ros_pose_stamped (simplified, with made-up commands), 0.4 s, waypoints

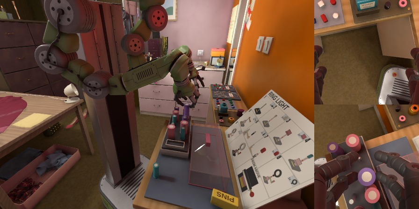R 339 137 187, -5 54 -84, 99 12 1, 22, tips 18 -19 146, 18 19 146, -18 21 147, -18 -21 147. L 265 411 150, 40 12 -91, 21 -98 -4, 126, tips 18 74 147, 18 -74 147, -18 -74 147, -18 74 147. Base. Camera 640 -443 495, -58 68 -45, 77 64 -3
right_pose: {position: {x: 0.3392, y: 0.1371, z: 0.1869}, orientation: {x: -0.636, y: -0.717, z: -0.194, w: 0.209}}
right_gripper: {position: 0.0222}
right_thumb: {thumb_x: 0.0184, thumb_y: -0.0189, thumb_z: 0.1461}
right_index: {index_x: 0.0184, index_y: 0.0193, index_z: 0.1464}
right_middle: {middle_x: -0.0184, middle_y: 0.0210, middle_z: 0.1472}
right_ring: {ring_x: -0.0184, ring_y: -0.0209, ring_z: 0.1474}
left_pose: {position: {x: 0.2645, y: 0.4106, z: 0.1502}, orientation: {x: -0.971, y: -0.101, z: -0.212, w: 0.041}}
left_gripper: {position: 0.1261}
left_thumb: {thumb_x: 0.0184, thumb_y: 0.0740, thumb_z: 0.1466}
left_index: {index_x: 0.0184, index_y: -0.0741, index_z: 0.1465}
left_middle: {middle_x: -0.0184, middle_y: -0.0741, middle_z: 0.1465}
left_ring: {ring_x: -0.0184, ring_y: 0.0741, ring_z: 0.1465}
base: {forward: 0.0000, left: 0.0000, turn_left: 0.000}

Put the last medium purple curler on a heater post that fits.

right_pose: {position: {x: 0.3097, y: 0.0720, z: 0.1783}, orientation: {x: -0.676, y: -0.680, z: -0.200, w: 0.201}}
right_gripper: {position: 0.0225}
right_thumb: {thumb_x: 0.0184, thumb_y: -0.0190, thumb_z: 0.1462}
right_index: {index_x: 0.0184, index_y: 0.0197, index_z: 0.1465}
right_middle: {middle_x: -0.0184, middle_y: 0.0166, middle_z: 0.1457}
right_ring: {ring_x: -0.0184, ring_y: -0.0159, ring_z: 0.1453}
left_pose: {position: {x: 0.2653, y: 0.4103, z: 0.1504}, orientation: {x: -0.971, y: -0.101, z: -0.213, w: 0.042}}
base: {forward: -0.0001, left: -0.0002, turn_left: 0.000}
